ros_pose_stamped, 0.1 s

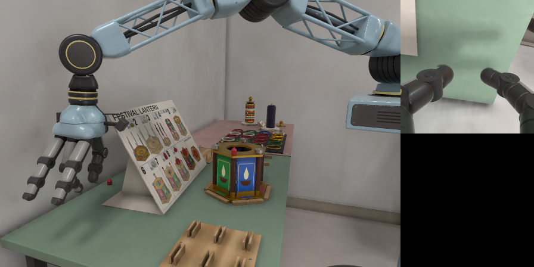R 651 708 123, 5 4 -100, -39 92 2, 32, tips 0 -29 176, 30 125 157, 0 27 178, -30 125 157. Camera 108 1027 357, 55 -81 -21, -82 -57 0
pose: {position: {x: 0.6513, y: 0.7083, z: 0.1234}, orientation: {x: -0.201, y: 0.979, z: 0.017, w: 0.027}}
gripper: {position: 0.0324}
thumb: {thumb_x: 0.0000, thumb_y: -0.0290, thumb_z: 0.1756}
index: {index_x: 0.0303, index_y: 0.1249, index_z: 0.1566}
middle: {middle_x: 0.0000, middle_y: 0.0266, middle_z: 0.1777}
ring: {ring_x: -0.0303, ring_y: 0.1249, ring_z: 0.1567}

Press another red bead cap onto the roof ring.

pose: {position: {x: 0.7012, y: 0.7030, z: 0.0950}, orientation: {x: -0.158, y: 0.986, z: 0.032, w: 0.049}}
gripper: {position: 0.0325}
thumb: {thumb_x: 0.0000, thumb_y: -0.0292, thumb_z: 0.1754}
index: {index_x: 0.0303, index_y: 0.1257, index_z: 0.1563}
middle: {middle_x: 0.0000, middle_y: 0.0263, middle_z: 0.1776}
ring: {ring_x: -0.0303, ring_y: 0.1242, ring_z: 0.1571}
